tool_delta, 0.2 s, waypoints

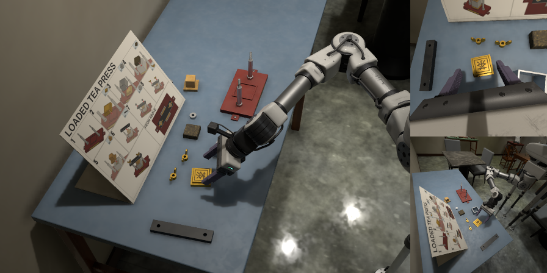R -54 1063 734, -64 77 3, 5 0 100, 78. Base. Camera 1127, -4 78 62, 100 6 0

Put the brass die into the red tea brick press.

R499502506499500501500
